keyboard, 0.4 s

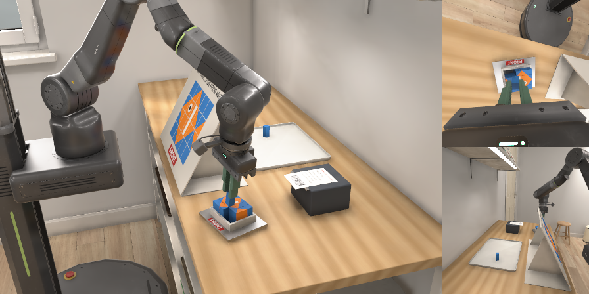R 3 542 904, -10 98 17, -52 -20 83, 15. Base. Camera 650, -1 43 90, 100 3 0

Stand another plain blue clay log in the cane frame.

> a6 f2 s11 x3
